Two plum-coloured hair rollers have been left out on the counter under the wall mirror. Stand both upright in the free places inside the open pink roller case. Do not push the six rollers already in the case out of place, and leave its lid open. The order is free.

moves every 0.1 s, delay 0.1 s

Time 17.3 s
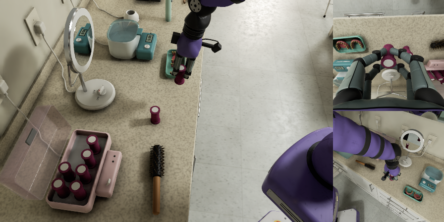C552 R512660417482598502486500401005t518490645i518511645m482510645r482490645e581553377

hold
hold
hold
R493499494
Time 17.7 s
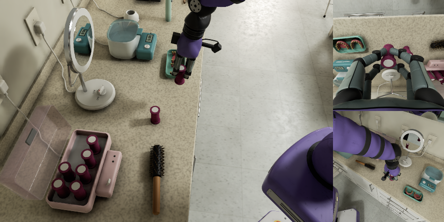C552 R512660417482598502486500401005t518490645i518510645m482510645r482490645e581553377

R485498487i500499500
R475498479
R467497473
R461497468
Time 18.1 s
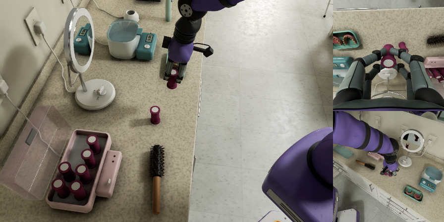C552 R502660409483598502486500401005t518490645i518511646m482510645r482490645e576554374

R460497466
R460497466
R459496467
R459497467i500498499
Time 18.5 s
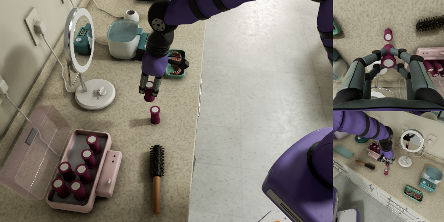C552 R484658394483598502486500401005t518490645i518511646m482510645r482490645e565559369

R460498467
R460498467501499501500
R459497467
R459497468
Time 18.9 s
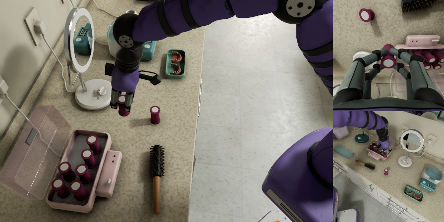C552 R465657379482598503487501401005t518490645i518510645m482510645r482490645e553567364

R458499468m500499500e469528482
R458500468e468532480
R458501468
R461503472
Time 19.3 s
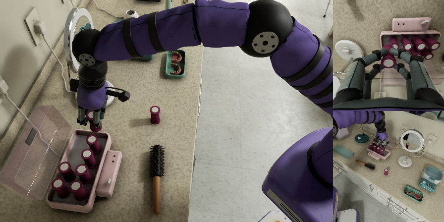C552 R447657365483598503487501401005t518490645i518510645m482511645r482490645e539581355

R464505475m500498499
R472505479500500502500i500499500
R480505484500500504500
R488502491500500504500
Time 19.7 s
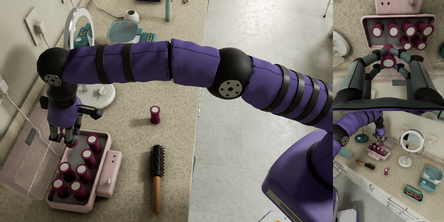C552 R434660355480598503487500401005t518490645i518511646m482510645r482490645e529599349

R494501496
R497500498i500498499
R499499500500500501500
hold
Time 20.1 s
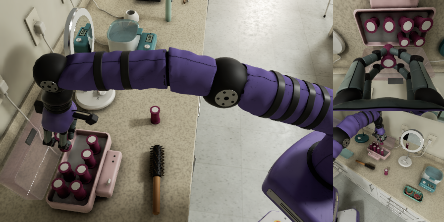C552 R432661354479598503487500401005t518490645i518510645m482510645r482490645e529601348

hold
Rm500499500
hold
R500499499
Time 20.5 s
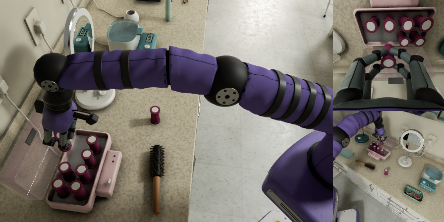C552 R432660354478598503487500401005t518490645i518510645m482511645r482490645e529601348

R499499498
R499500498m500498499
R500500499
hold
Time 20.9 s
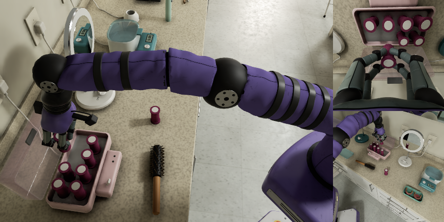C552 R432660353478598503487500401005t518490645i518510645m482510645r482490645e529602348

hold
R503507501500500498500
R505516501500501497500
R505525501500501497500
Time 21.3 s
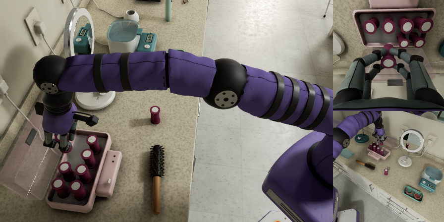C552 R433664354481598503486500401005t518490645i518510645m482510645r482490645e528603348

R504529501500500498500
R502529501
R501526500500500499500
R500519500
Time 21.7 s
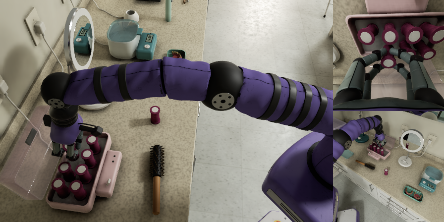C552 R434677354483599503486501401005t518490645i518510645m482510645r482490645e527606349

R500512500
R500507500
R500505500i500499500m500499500r500501500
hold
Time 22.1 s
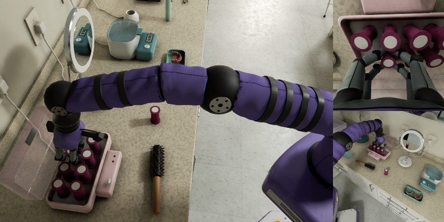C552 R434681354483599503486501401005t518490645i518510645m482510645r482490645e527608349

R500501500t500499500i500501500m500501500r500499500
R499499500t500498500i500502500m500502500r500498500
R499497500t500499500i500501500m500501500r500499500
R499495500t500499500i500501500
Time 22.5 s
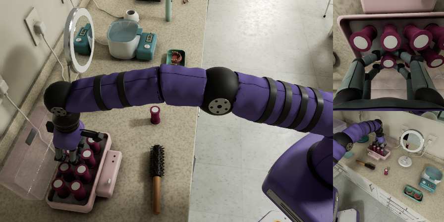C552 R434680354483599503486501401007t518488645i518511645m482512645r482488645e527609349

R500494500t500496500i500504500m500504500r500497500
Rt500494501i500506501m500506501r500494501
Rt500494501i500506501m500506501r500493501
Ri500505501m500504501
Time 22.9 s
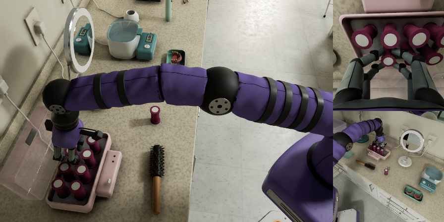C552 R433679354483599503486501401018t518483646i518516646m482516646r482483646e527608349

hold
Rt500499500m500502500
Rr500499500
R500495500t500494500i500506500m500507500r500493500
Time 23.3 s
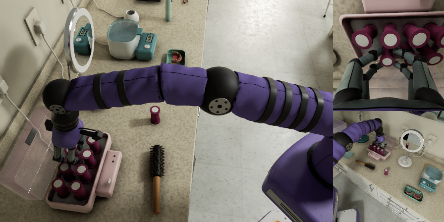C552 R433679354483599503486501401022t518481646i518519646m482519646r482481646e527608349

R500490501t500494500
R501481501t500495500i500505500
R501473502r500498500
R510470508
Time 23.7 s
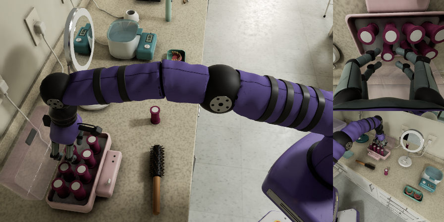C552 R434671355483599503486501401034t518475646i518525647m482525646r482474646e527606349

R523472516
R534476524
R540486529
R542495531499500500500
